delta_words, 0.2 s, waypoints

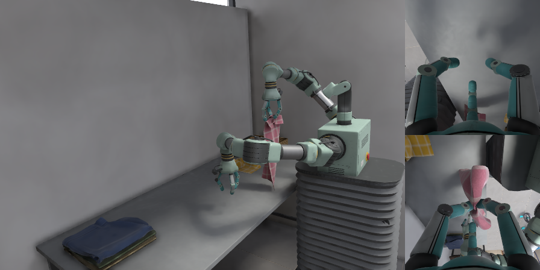R 344 302 1537, 0 100 0, 23 -1 -97, 34, tips 0 -4 144, 10 8 146, -50 29 147. L 82 598 1322, 0 100 0, -95 0 32, 56, tips 0 36 147, 31 -18 146, -31 -18 147. Base. Camera 1492, -2 24 97, 100 8 0

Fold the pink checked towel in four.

R right 1 up 3 near 1 cw 5 close 15t500507497i488491493m500501500 Li500500500m500500500 B500500500
